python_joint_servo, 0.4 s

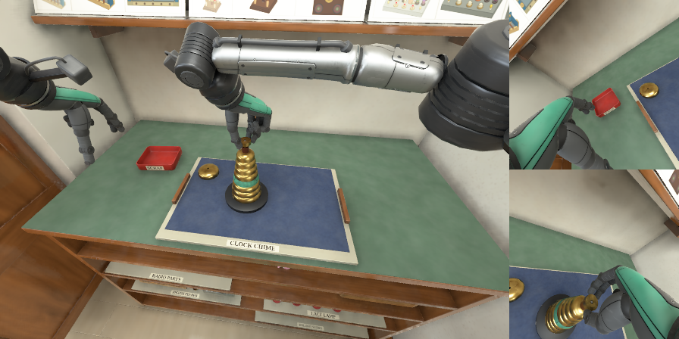R joints 112 12 -95 86 70 -104 113, 556 -3 217, 1 1 -100, 73 -68 0, 25, tips 15 27 124, 23 67 125, 7 66 126, -10 40 66, -21 39 60. L joints 50 50 -14 114 50 -100 26, 537 301 234, 0 1 -100, -100 0 0, 96, tips 15 12 123, 24 -105 124, 6 -106 125, -10 -40 66, -21 -39 60. Torso joints 245. Base. Camera 162 -4 483, 74 -4 -68, -5 -100 1
right.servo_j([1.954, 0.203, -1.660, 1.500, 1.218, -1.820, 1.968])
right.gripper.move(0.025)
right.move_thumb(0.015, 0.027, 0.124)
right.move_index(0.023, 0.067, 0.125)
right.move_middle(0.007, 0.066, 0.126)
right.move_ring(-0.010, 0.040, 0.066)
right.move_little(-0.021, 0.039, 0.060)
left.servo_j([0.873, 0.881, -0.244, 1.983, 0.881, -1.740, 0.462])
left.gripper.move(0.096)
left.move_thumb(0.015, 0.012, 0.123)
left.move_index(0.024, -0.105, 0.124)
left.move_middle(0.006, -0.106, 0.125)
left.move_ring(-0.010, -0.040, 0.066)
left.move_little(-0.021, -0.039, 0.060)
torso.move(0.245)
base.move(0.000, 0.000, 0.000)

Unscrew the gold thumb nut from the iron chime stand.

right.servo_j([1.946, 0.158, -1.655, 1.438, 1.237, -1.879, 2.027])
right.gripper.move(0.015)
right.move_thumb(0.016, 0.036, 0.122)
right.move_index(0.023, 0.062, 0.125)
right.move_middle(0.006, 0.060, 0.124)
right.move_ring(-0.010, 0.041, 0.064)
right.move_little(-0.021, 0.039, 0.058)
left.servo_j([0.871, 0.882, -0.241, 1.983, 0.883, -1.739, 0.461])
left.move_index(0.023, -0.106, 0.124)
left.move_middle(0.005, -0.106, 0.125)
left.move_ring(-0.010, -0.040, 0.067)
left.move_little(-0.022, -0.039, 0.060)
